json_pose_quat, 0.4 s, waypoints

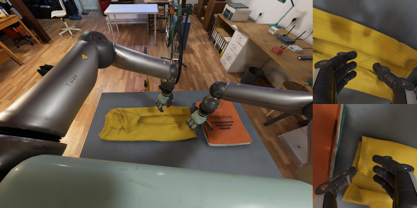R 436 -216 82, -4 4 -100, -50 86 5, 32, tips 0 -25 145, 23 24 147, 0 24 146, -23 24 146. L 537 -17 116, 0 0 -100, 40 -91 0, 32, tips 0 25 145, 23 -24 146, 0 -24 147, -23 -24 146. Base. Head 5 55. Camera 128 4 733, 57 5 -82, 9 -100 0
{"right": {"position": [0.436, -0.216, 0.082], "rotation": [0.012, 0.260, -0.965, -0.024], "gripper": 0.032, "thumb": [0.000, -0.025, 0.145], "index": [0.023, 0.024, 0.147], "middle": [0.000, 0.024, 0.146], "ring": [-0.023, 0.024, 0.146]}, "left": {"position": [0.537, -0.017, 0.116], "rotation": [0.002, -0.979, -0.206, -0.003], "gripper": 0.032, "thumb": [0.000, 0.025, 0.145], "index": [0.023, -0.024, 0.146], "middle": [0.000, -0.024, 0.147], "ring": [-0.023, -0.024, 0.146]}, "base": [0.000, 0.000, 0.000], "head": [0.088, 0.958]}

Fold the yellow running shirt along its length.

{"right": {"position": [0.414, -0.217, 0.077], "rotation": [0.002, 0.053, -0.999, -0.003], "thumb": [0.000, -0.026, 0.144]}, "left": {"position": [0.566, -0.067, 0.104], "rotation": [0.001, -0.999, -0.045, -0.004], "gripper": 0.031, "thumb": [0.000, 0.025, 0.144]}}
